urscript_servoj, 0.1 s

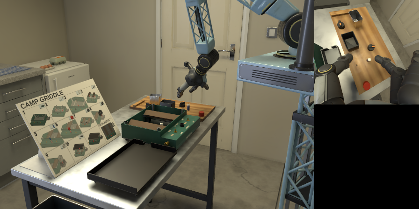R joints -36 51 -24 140 10 -41 109, 600 35 135, 62 -17 -77, -10 -99 13, 63, tips 0 -52 176, 30 125 157, 0 34 178, -30 124 157. Torso joints 700. Base. Camera -452 1228 611, 70 -64 -33, -68 -74 -1
servoj([-0.6326, 0.8846, -0.4218, 2.4513, 0.1745, -0.7079, 1.9109])
rq_move(150)
set_thumb([0.000, -0.052, 0.176])
set_index([0.030, 0.125, 0.157])
set_middle([0.000, 0.034, 0.178])
set_ring([-0.030, 0.124, 0.157])
set_torso([0.700])
set_base([0.000, 0.000, 0.0000])

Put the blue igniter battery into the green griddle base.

servoj([-0.6411, 0.9327, -0.4389, 2.4431, 0.2011, -0.7445, 1.9306])
rq_move(182)
set_thumb([0.000, -0.041, 0.176])
set_index([0.030, 0.124, 0.158])
set_middle([0.000, 0.023, 0.178])
